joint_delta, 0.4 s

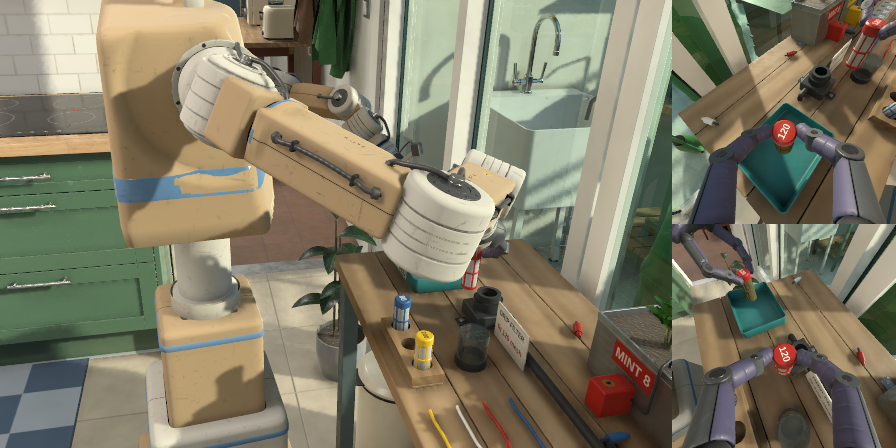R joints 66 57 -80 110 -38 -7 165, 445 -180 164, 39 61 -69, 84 -54 -1, 23, tips 0 -20 145, 0 20 146. L joints 49 29 -64 98 -40 -29 158, 470 34 129, 45 -60 -66, -80 -60 0, 24, tips 0 21 146, 0 -20 146. Torso joints 641. Base. Camera -77 -1015 671, 28 86 -44, 95 -30 2

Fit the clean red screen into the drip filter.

R524400486373506494504485t500514494i500477491 L501501501503498499503485t500494498i500511497 T499
